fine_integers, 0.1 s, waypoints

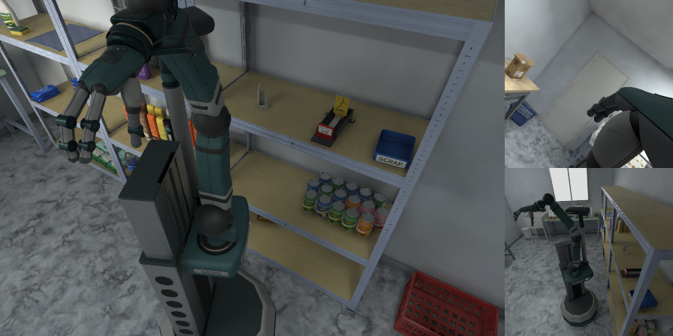R 28 -283 486, -5 -48 -88, -19 -86 48, 92, tips 15 -7 124, 21 99 126, 4 101 125. Base. Camera 270 -601 768, -10 72 -69, 99 12 -2
2768,-28333,48578,26277,-2695,-46,9166,1520,-676,12426,2108,9930,12563,408,10050,12544,0,0,0

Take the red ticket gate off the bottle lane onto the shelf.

9089,-30579,46578,26662,417,297,5675,1521,1258,12445,2111,8185,12565,408,8138,12536,18,0,-1
